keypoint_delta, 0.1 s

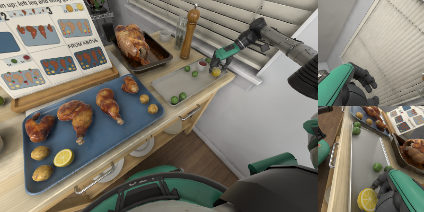R 321 381 507, 0 100 0, -99 0 -10, 28, tips 15 16 124, 15 75 126, 7 44 74, -10 40 66, -21 40 60. L -255 31 354, 45 51 74, -24 86 -44, 14, tips 15 -32 124, 24 -62 125, 6 -61 125, -10 -40 66, -22 -39 60. Base. Head -14 49. Camera 412, 2 82 57, 100 -2 0

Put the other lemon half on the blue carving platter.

R500482500484499499516499502t501510498i501490498m500500498r500500498l500500498 L500500500499504497501496501t500501500i500500500m500500500r500500500l500500500 B500500500
